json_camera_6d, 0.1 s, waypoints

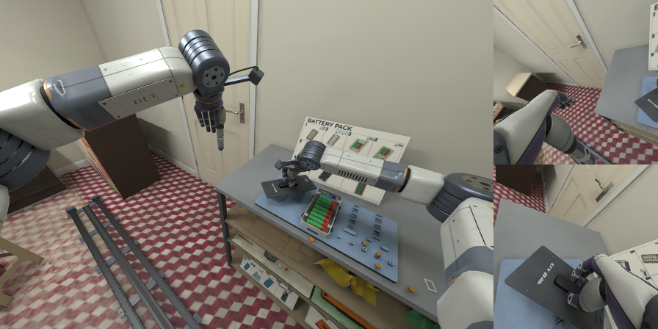R 179 77 704, 7 82 57, -22 -55 81, 17, tips 15 29 124, 23 61 125, 6 61 126, -10 42 56, -22 42 51. L -83 -83 490, 0 81 58, 23 57 -79, 96, tips 15 12 123, 21 -106 124, 4 -106 125, -13 -107 122, -28 -104 102. Base. Camera 559, 0 -81 -58
{"right": {"position": [0.179, 0.077, 0.704], "rotation": [-0.973, 0.183, -0.143, -0.222, -0.548, 0.806], "gripper": 0.017, "thumb": [0.015, 0.029, 0.124], "index": [0.023, 0.061, 0.125], "middle": [0.006, 0.061, 0.126], "ring": [-0.010, 0.042, 0.056], "little": [-0.022, 0.042, 0.051]}, "left": {"position": [-0.083, -0.083, 0.490], "rotation": [0.974, -0.133, 0.183, 0.226, 0.567, -0.792], "gripper": 0.096, "thumb": [0.015, 0.012, 0.123], "index": [0.021, -0.106, 0.124], "middle": [0.004, -0.106, 0.125], "ring": [-0.013, -0.107, 0.122], "little": [-0.028, -0.104, 0.102]}, "base": [0.000, 0.000, 0.000]}

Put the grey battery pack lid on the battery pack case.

{"right": {"position": [0.228, 0.097, 0.675], "rotation": [-0.834, 0.347, -0.429, -0.551, -0.471, 0.689], "gripper": 0.002, "thumb": [0.017, 0.050, 0.118], "index": [0.023, 0.052, 0.122], "middle": [0.005, 0.051, 0.121], "ring": [-0.009, 0.041, 0.057], "little": [-0.021, 0.041, 0.051]}, "left": {"position": [-0.083, -0.083, 0.490], "rotation": [0.974, -0.132, 0.184, 0.226, 0.567, -0.792], "gripper": 0.096, "thumb": [0.015, 0.012, 0.123], "index": [0.021, -0.106, 0.124], "middle": [0.004, -0.106, 0.125], "ring": [-0.013, -0.107, 0.122], "little": [-0.028, -0.104, 0.102]}, "base": [0.000, 0.000, -0.001]}
